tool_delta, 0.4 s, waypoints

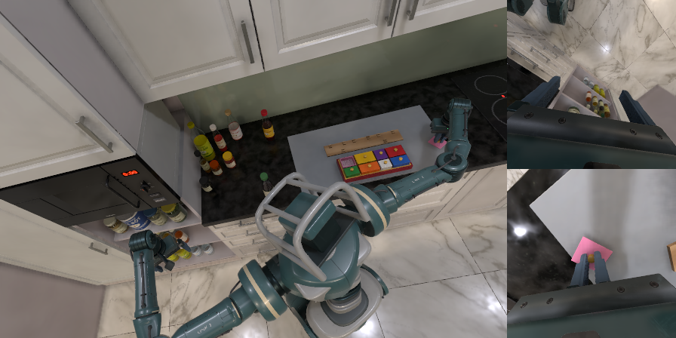R 623 1085 759, 0 100 0, -98 0 19, 12. L -498 914 251, 0 100 0, -83 0 -56, 110. Base. Camera 1118, -18 82 54, 98 21 0

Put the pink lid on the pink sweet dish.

R507517458500500493488 B500500500
